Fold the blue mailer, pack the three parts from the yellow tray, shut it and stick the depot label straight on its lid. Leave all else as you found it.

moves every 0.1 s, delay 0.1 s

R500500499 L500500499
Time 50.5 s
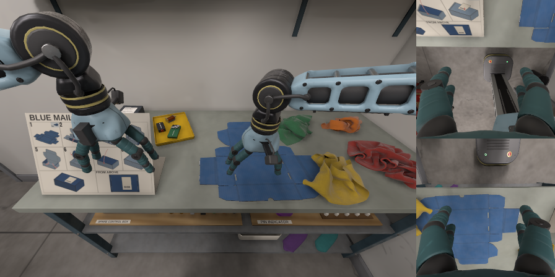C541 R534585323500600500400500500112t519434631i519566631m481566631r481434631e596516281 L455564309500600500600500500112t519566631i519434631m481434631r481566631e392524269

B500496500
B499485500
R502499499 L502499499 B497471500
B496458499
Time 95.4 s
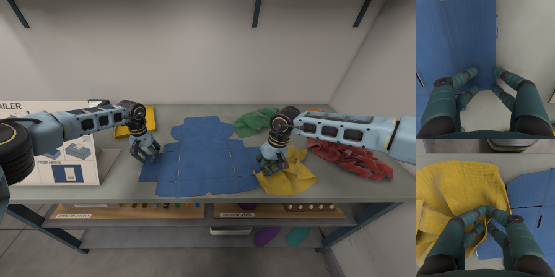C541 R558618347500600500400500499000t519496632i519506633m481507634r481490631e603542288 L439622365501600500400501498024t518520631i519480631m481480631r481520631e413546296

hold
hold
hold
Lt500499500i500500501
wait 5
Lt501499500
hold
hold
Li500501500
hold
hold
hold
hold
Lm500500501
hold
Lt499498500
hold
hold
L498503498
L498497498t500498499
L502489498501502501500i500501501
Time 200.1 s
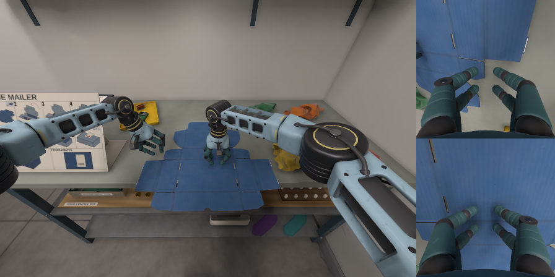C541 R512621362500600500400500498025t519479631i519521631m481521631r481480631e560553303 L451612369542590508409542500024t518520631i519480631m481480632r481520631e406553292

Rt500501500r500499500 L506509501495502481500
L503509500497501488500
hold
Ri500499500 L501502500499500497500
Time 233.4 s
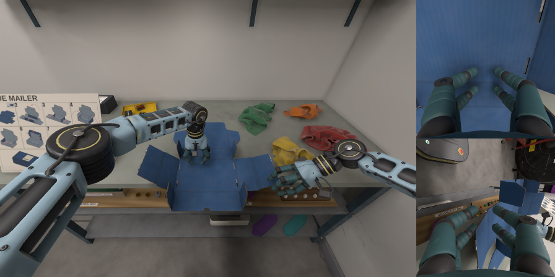C540 R558610327426567498433426499023t519480631i519520631m481519631r481478631e626561257 L491622363500600500400500498024t519520631i519480631m481480631r481521631e443554304

R461446503e496490514 Li500501500
R451453502r500503499e492492522
R444461501r500504499e489494527 Lr500498500
R439473501
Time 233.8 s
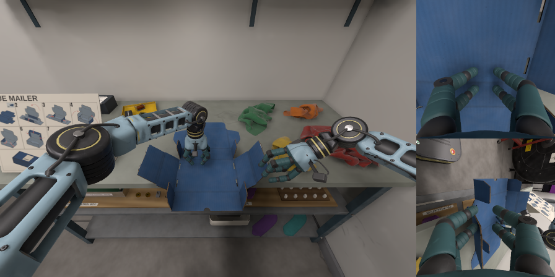C540 R544594327426568498432426499023t519480631i519520631m481519631r481478631e624558263 L491622363500600500400500498024t519520631i519480631m481480631r481521631e443554304

R439482502r500504499
R444492501r500504499
R457498501r500504499
R491499497
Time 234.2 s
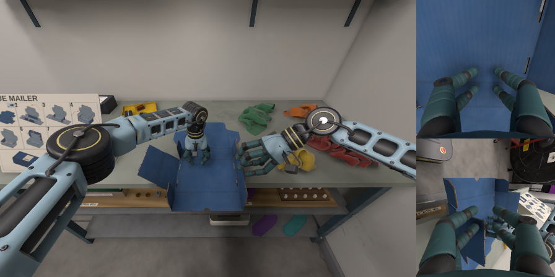C540 R526590328426568498432426499023t519480631i519520631m481519631r481480631e618558274 L491622363500600500400500498024t519520631i519480631m481480631r481520631e443554304

R528499495
R555501495 Lr500498500
R566507497 Lm500501500
R564511499r500499500
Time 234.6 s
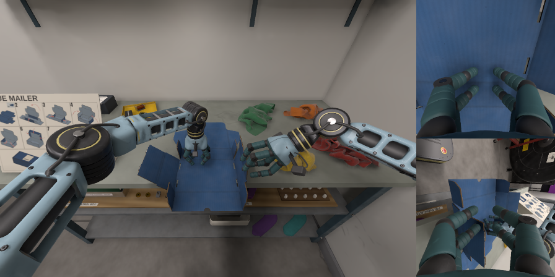C540 R538590327426567499433426499023t519480631i519520631m481519631r481482630e623558265 L491622363500600500400500498024t519520631i519480631m481480631r481520631e443554304

R557512500
R546507500r500498500
R536500501
R522497501
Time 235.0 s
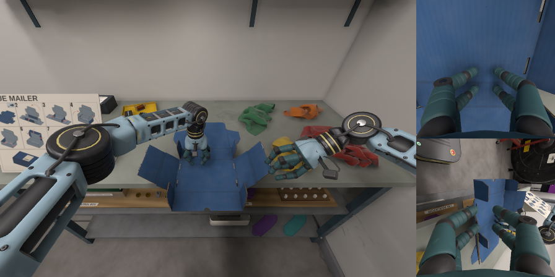C540 R555593327426567499433426499023t519480631i519520631m481519631r481481631e626557258 L491622363500600500400500498024t519520631i519480631m481480631r481520631e443554304

R511497500
hold
hold
Lr500497499
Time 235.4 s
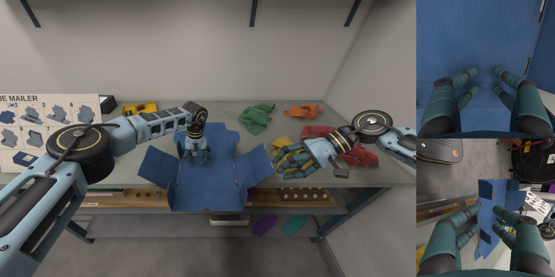C540 R558592327426567498433426499023t519480631i519520631m481519631r481480631e626557257 L491622363500600500400500498024t519520631i519480631m481480631r481520631e443554304

hold
R493495499500500493500 L499503498
R483485496500499481500 L498497498r500500501
R469482491501499470500 L504491489i500502501m500500501r500502501
R455489486501500464500 L514485472t500499500
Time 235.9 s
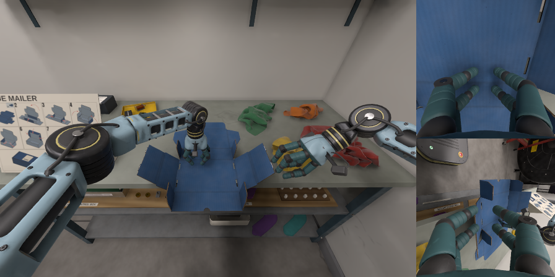C541 R554589325438578497422438499023t519480631i519520631m481519631r481480631e625556260 L491621361500600500400500499024t518521631i519481631m481480631r481519631e442553304

R446503483502501462500e471484554 L522485460t500499500i500499500
R443519482502501463500e460484562 L524490457m500500499
R450528485502501466500e454486560 L519498465
R462531489501500471500e454491551 L514504475
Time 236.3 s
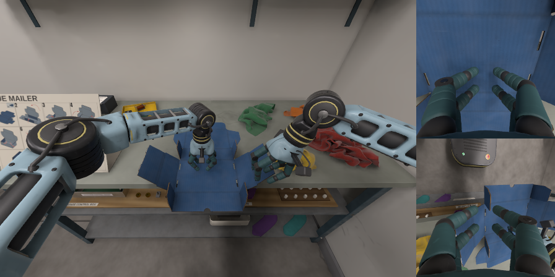C541 R538594320476597499403476498023t519480631i519520631m481519631r481480631e614551279 L499618350500600501400500499024t518520631i519480631m481480631r481520631e439549304

R475527493501500477500 L508508484
R486522495501500483500 L504511491
R493521497501500489500 L502513495
R497526498 L500514497
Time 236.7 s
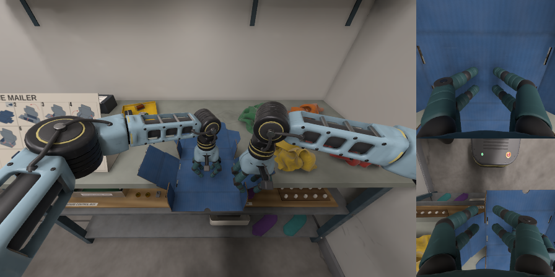C541 R532602319499600500400499498023t519480631i519520631m481519631r481480631e603549289 L501621345500600500400500499024t518520631i519480631m481480631r481520631e439550303

R499528498 L500512499
R500526499
R500519500
hold
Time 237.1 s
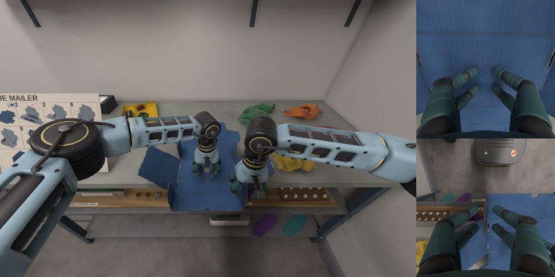C540 R532610319500600500400500498023t519480631i519520631m481519631r481480631e602553291 L501622346500600500400500498024t518520631i519480631m481480631r481520631e439551304

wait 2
R500500500
hold
Li500501501m500499501
hold
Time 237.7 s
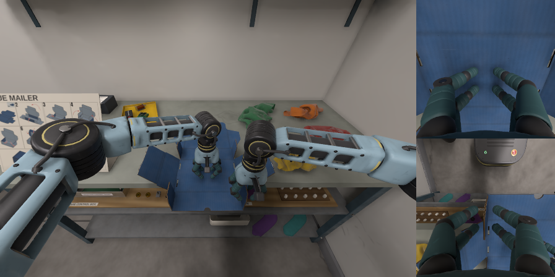C540 R532612319500600500400500498023t519480631i519520631m481519631r481480631e602553291 L501622346500600500400500498024t518520631i519480631m481480631r481520631e440551304

Rt500515498i500489497m500510500r500490500 Lt500501500
Rt500516498i500488497
Rt500516497i500488496m500509500
Ri500489497r500496500 Li500500501
Rt500507497i500489496 Lt500500501m500498501
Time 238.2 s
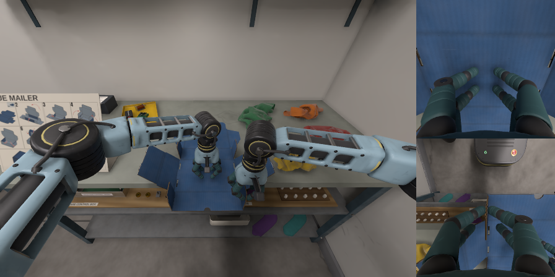C540 R532612319500600500400500498000t519495630i519511629m481529631r481471631e602553291 L501622346500600500400500498024t518521631i519480631m481481631r481521631e439551304

Rt500509495
Rt500513493 Lm500497501
Rt500515492 Lt500500501
Rt500517490
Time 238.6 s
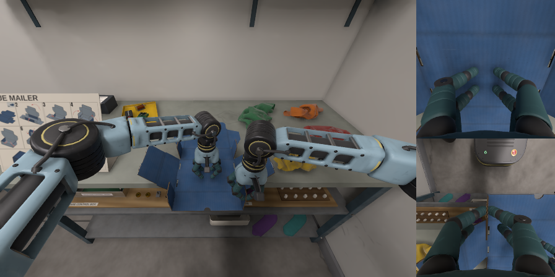C540 R532612319500600500400500498000t519497629i519511630m481530631r481471631e602553291 L501622346500600500400500498024t518520631i519480631m481481631r481520631e439551304

Rt500518489 Li500499501
L499509499m500497501
hold
hold
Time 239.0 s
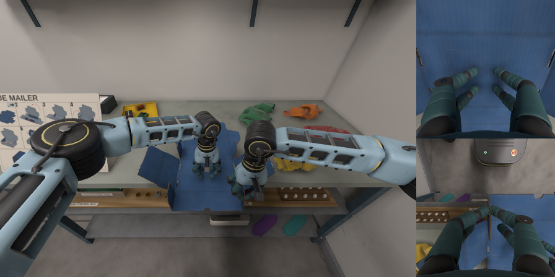C540 R532612319500600500400500498000t519500628i519514630m481530631r481471631e602553291 L501622346500600500400500498024t518520631i519480631m481481631r481520631e439551304

R500498502
R499496505
R499494508 Lt501500500m500496500
R499493510
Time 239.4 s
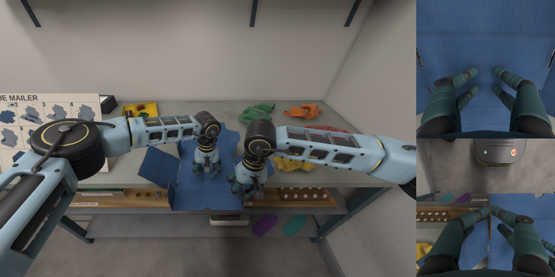C540 R532611320500600500400500498000t519501627i519514630m481530631r481471631e602553291 L501622346500600500400500498024t519520631i519480631m481480631r481520631e439551304

R499493512
R499492514 Li500499500
R498492517
R498492520 Lm500500501
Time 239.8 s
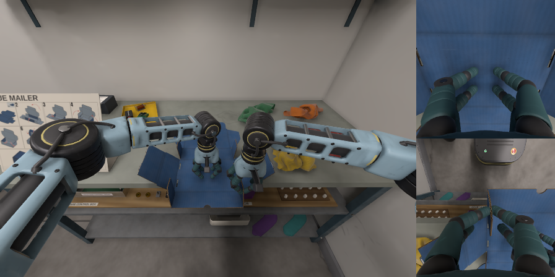C540 R531608324500600500400500498000t519502627i519515631m481530631r481471631e600552293 L501622346500600500400500498024t519520631i519480631m481477631r481520631e439551305

R498493523 Lm500501501
R498494526 Lt500501501
R497497528 Li500500501m500502501
R497500530
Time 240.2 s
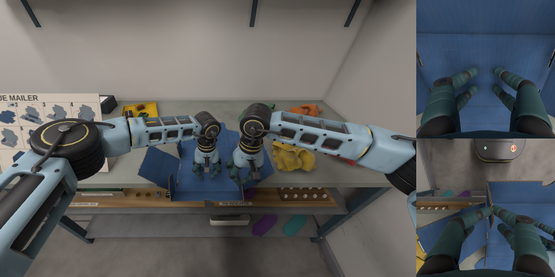C540 R531606332500600499400500498000t519503626i519516632m481530631r481471631e597552295 L501622346500600500400500498024t519520631i519480631m481478631r481520631e439551305

R497503529
R497506528 Lm500502500
R498510527 Lm500503500
R498513525
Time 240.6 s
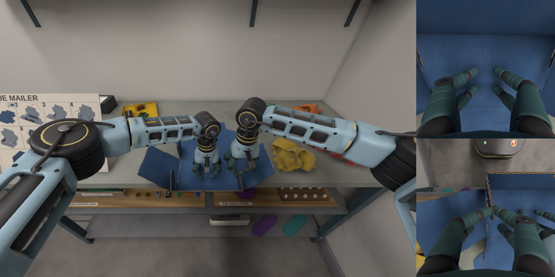C540 R530608341500600499400500498000t519504625i519517632m481530631r481471631e592553297 L501622346500600500400500498024t519520631i519481631m481478631r481521631e439551305

R499511518 Li500499500
Lt499500500m500504500
R499503505 Li500498500
Lr500499500
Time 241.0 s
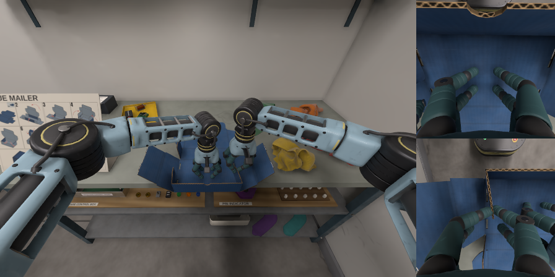C540 R530611345500600499400500498000t519504625i519518632m481530631r481471631e590554298 L501622346500600500400500498024t519521631i519480631m481478631r481521631e439551305

hold
Lt500499500m500505499
Rt500484506i500509500
Rt500483505i500508499
Rt500483505 Li500499501
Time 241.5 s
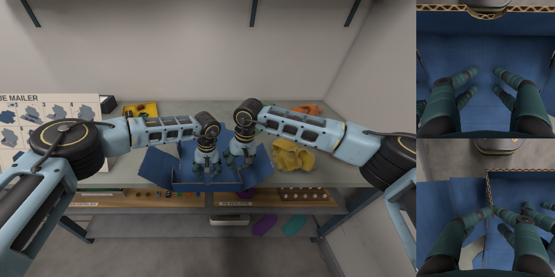C540 R530611345500600500400500498004t519499627i519519632m481530631r481471631e590554298 L501622346500600501400500498025t519520631i519479631m481479631r481520631e439551304

Rt500484502i500509499 Lm500505500r500499500
Rt500484501i500507500
Rt500484500i500505500 Lt500500501
Rt500490500i500502500 Li500500501m500502500
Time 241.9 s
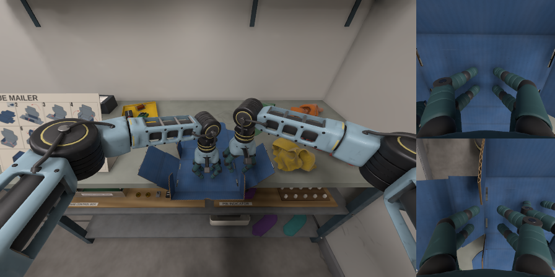C540 R530611345500600500400500498036t519477631i519529631m481530631r481471631e590554298 L501622346500600500400500498024t519520631i519479631m481482631r481520631e439551304

Lm500501500
hold
hold
R500501520 Lm500500499
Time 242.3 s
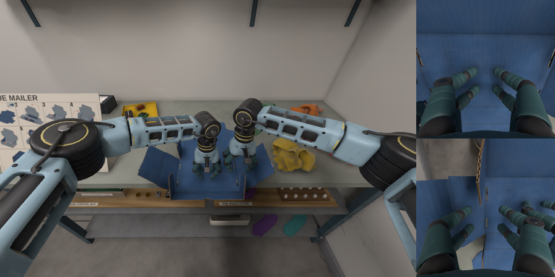C540 R530611345500600500400500498044t519470631i519530631m481530631r481471631e590554298 L501622346500600500400500498024t519520631i519479631m481482631r481520631e439551304

R500501540
R500502556 Lm500499500
R500502560
R501501553 Lm500498501
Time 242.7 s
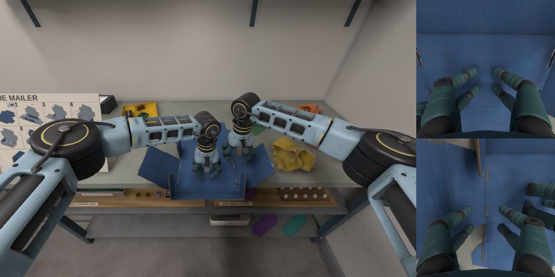C540 R530611360500600499400500498044t519470631i519530631m481530631r481471631e579554302 L501622346500600500400500498024t519520631i519479631m481481631r481520631e439551304

R501501544 Li500501500
R501500532
R501500523
R501500513 Lm500498500
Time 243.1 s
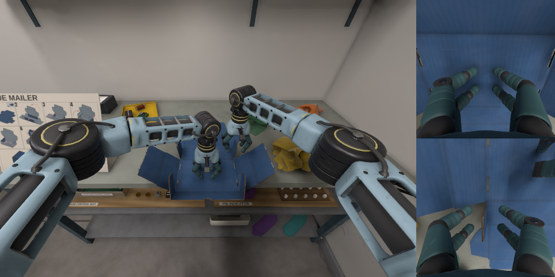C540 R531611372500600499400500498044t519470631i519530631m481530631r481470631e565555304 L501622346500600500400500498024t519519631i519479631m481481631r481520631e439551304

Lt500501500
Li500502501r500499501
hold
Lt500501501m500498501
Lm500500501r500499501
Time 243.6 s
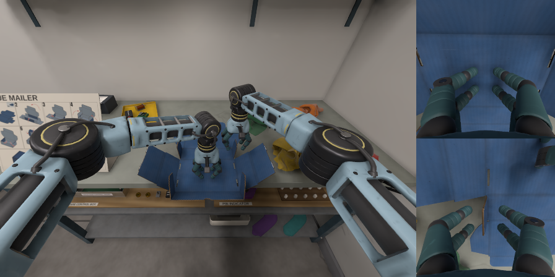C540 R531611374500600500400500498044t519470631i519530631m481530631r481470631e562555304 L501622346500600500400500498024t519520631i519480631m481479631r481520631e439551304

hold
Li500502500
Lm500501499
Lt500501500r500499500
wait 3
Rm500491500r500508500
hold
Rm500488498r500511499
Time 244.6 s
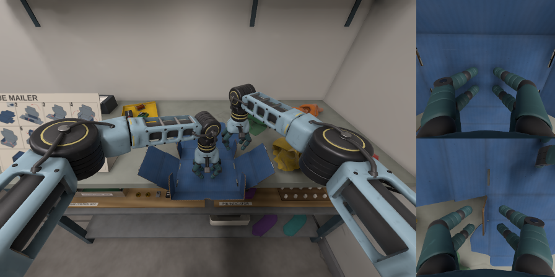C540 R531611374500600500400500498044t519470631i519530631m481524631r481475631e562555304 L501622346500600500400500498024t519520631i519480631m481480631r481520631e439551304

Rm500488498r500511498 Li500503500
Rm500489498r500511498
Rm500490498r500510498
Rm500490498r500510498
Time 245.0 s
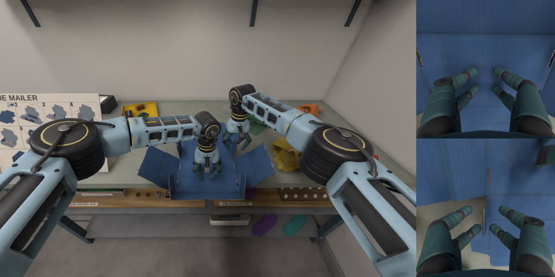C540 R531611374500600500400500498044t519470631i519530631m481512629r481487629e562555304 L501622346500600500400500498024t519520631i519480631m481480631r481520631e439551304

Rm500490497r500510498
Rm500490497r500510497
Rm500490497r500510497 Lr500499500
Rm500489496r500510496
Rm500488494
Rm500487493
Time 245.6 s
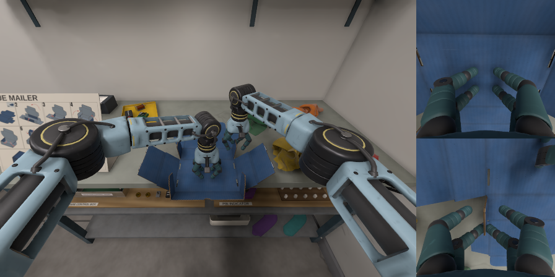C540 R531611374500600500400500498044t519470631i519530631m481506628r481492629e562555304 L501622346500600500400500498024t519520631i519480631m481480631r481520631e439551304

hold
R500500498 Lt500501501
R500498496
R500496493
R500494490
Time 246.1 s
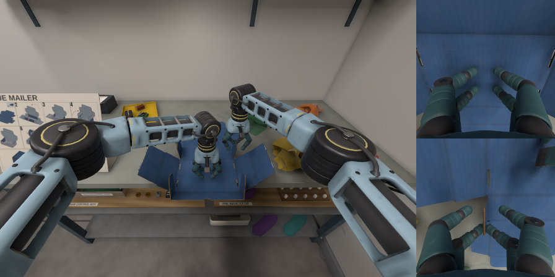C540 R531611373500600500400500498044t519470631i519530631m481506628r481492629e564554304 L501622346500600500400500498024t519520631i519480631m481480631r481520631e439551304

R500494488
R499493487
R499493484
R499492481
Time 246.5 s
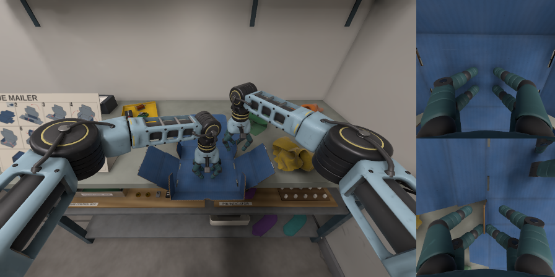C541 R531608369500600500400500498044t519470631i519530631m481506628r481492629e570553303 L501622346500600500400500498024t519520631i519480631m481480631r481520631e439550304

R499492478
R499493475 Li500503500
R499496473
R499498471
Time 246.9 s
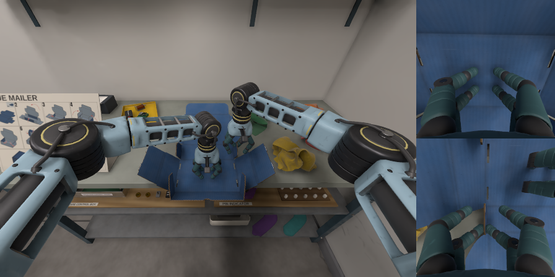C541 R530606362500600501400500498044t519470631i519530631m481506628r481491629e578552302 L501622346500600499400500499024t519520631i519480631m481480631r481520631e439550304

R499501471
R499505472
R499508474e518500493 Li500503500r500499501
R499510477
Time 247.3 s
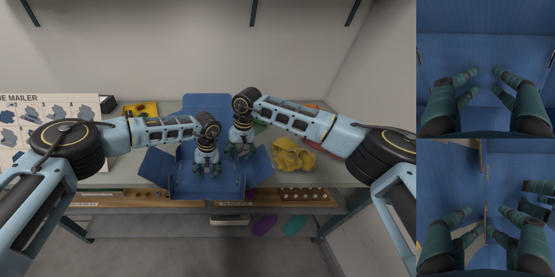C540 R530608353500600501400500498044t519470631i519530631m481505628r481491629e585553300 L501622346500600499400500499024t519520631i519480631m481480631r481520631e439551304

R500512479
R500514482
R500512486
R499509491
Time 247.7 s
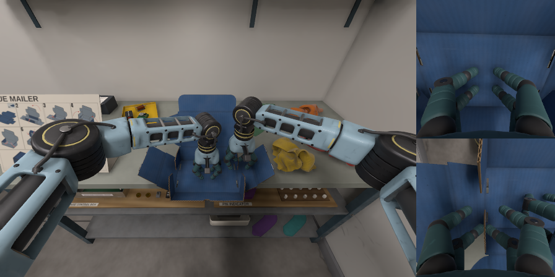C540 R530612347500600501400500498044t519470631i519530631m481505628r481491629e589554299 L501623346500600500400500498024t519520631i519480631m481480631r481520631e439551304

hold
hold
hold
hold
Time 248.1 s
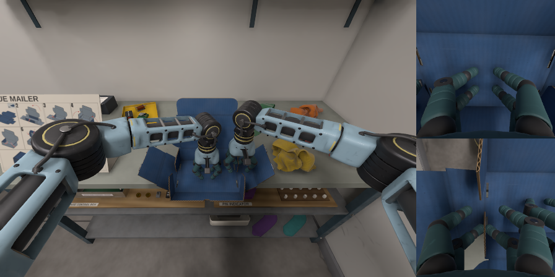C540 R530613347500600500400500498044t519470631i519530631m481505628r481491629e589555298 L501623346500600500400500498024t519520631i519480631m481480631r481520631e439551304

R500503498 L499500500
R500504497 L499490499
L498472494
L498454486i500499500r500501500
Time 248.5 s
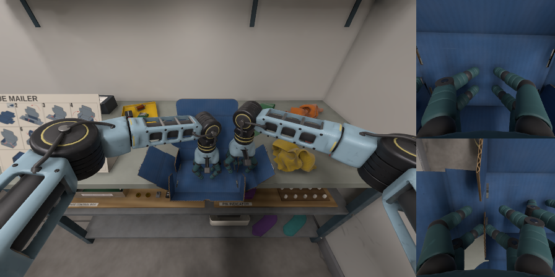C541 R530613345500600500400500498044t519470631i519530631m481505628r481491629e590554297 L501620345500600500400500498022t519521632i519483631m481480631r481519632e439549303

L499449474502502498500t500499499i500498500
L502454464503504497500r500501499
L506465456504509494500i500498500
L509475452506513492500m500500501
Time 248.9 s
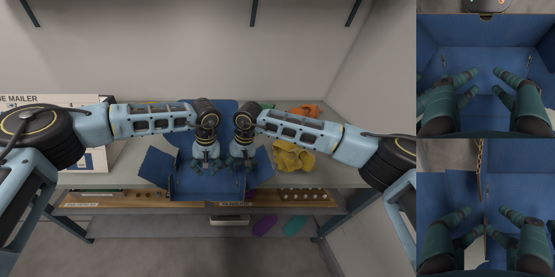C541 R530614345500600500400500498044t519470631i519530631m481505628r481491629e590555297 L502605335503600503400503503023t519520631i519481631m481480631r481520631e431541301

L514485449507515490500
L518493449507516490500e483492493
L523500450507517489500
L527507453507517489500
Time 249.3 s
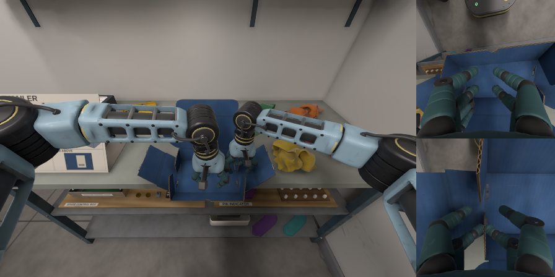C541 R530613345500600500400500498044t519470631i519530631m481505628r481491629e590554297 L508601319515598510403513521024t519520631i519480631m481480631r481520631e425537299

L530512458508517489500
L532517462508517489500
L532521469508517489500
L530524474507516489500
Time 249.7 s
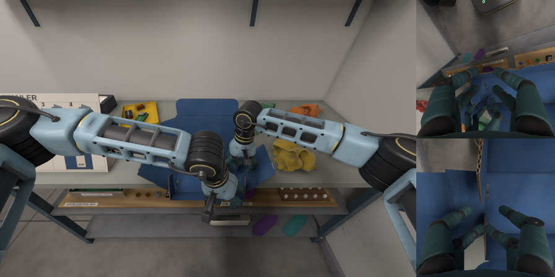C541 R530613345500600500400500498044t519470631i519530631m481505628r481491629e590554298 L518605307529594516411521540024t519520631i519480631m481480631r481520631e427539300

L527530481507514490500
L523534487506512492500
L516529498504508494500
L508518508
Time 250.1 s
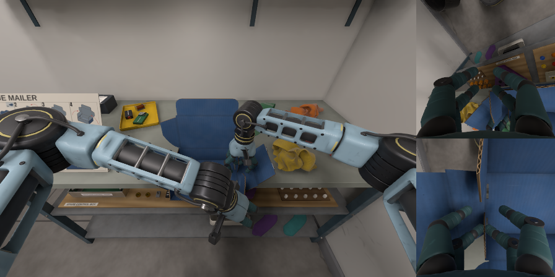C541 R530613345500600500400500498044t519470631i519530631m481505628r481491629e590554297 L526615303540590517420526554024t519520631i519480631m481480631r481520631e431545302

L503504515
L500493517
L500488517r500502501e498494499
L500487516r500504502e498493499
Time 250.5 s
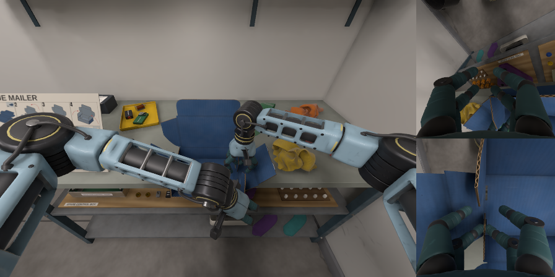C541 R531613346500600500400500498044t519470631i519530631m481505628r481491629e590554298 L527615307542589517421527555024t519520631i519480631m481480631r481517630e431546302

L500489516r500505502e498495499
L500490516r500505502e499497499
L500493515r500506502e498497499
L500494514e500500500
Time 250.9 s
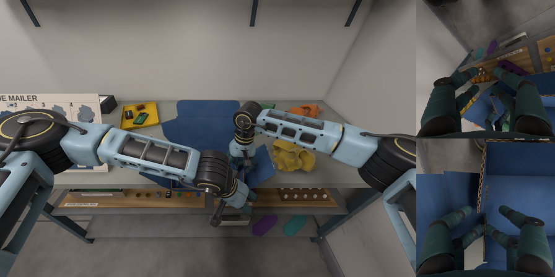C541 R531613346500600500400500498044t519470631i519530631m481505628r481491629e590554298 L527611312542589517421527555024t519520631i519480631m481480631r481518631e430544302

L499496512e500501500
L499497510r500506501
L499498508
L500499506
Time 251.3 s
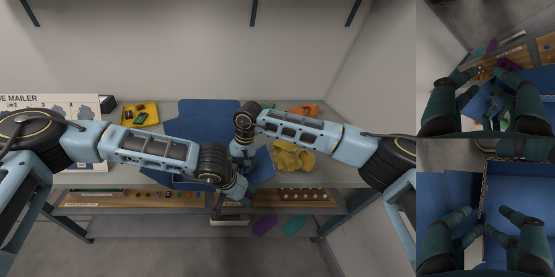C541 R531613345500600500400500498044t519470631i519530631m481505628r481491629e590555297 L527610316542589517421527555024t519520631i519480631m481480631r481520631e430544302

L500499504
hold
hold
hold
